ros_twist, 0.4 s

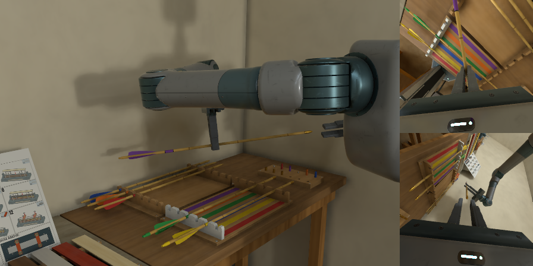R 523 -161 254, 25 96 -10, -33 18 93, 24. L 620 228 210, -18 -5 -98, 95 -26 -16, 7. Base. Camera -620 803 581, 90 -38 -23, -39 -92 0

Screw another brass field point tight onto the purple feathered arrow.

right_twist: {linear: {x: 0.030, y: 0.114, z: -0.007}, angular: {x: 0.00, y: 0.00, z: 0.00}}
right_gripper: {position: 0.024}
left_twist: {linear: {x: 0.000, y: 0.000, z: 0.000}, angular: {x: 0.00, y: 0.00, z: 0.00}}
left_gripper: {position: 0.000}
cmd_vel: {linear: {x: 0.000, y: 0.000}, angular: {z: 0.000}}
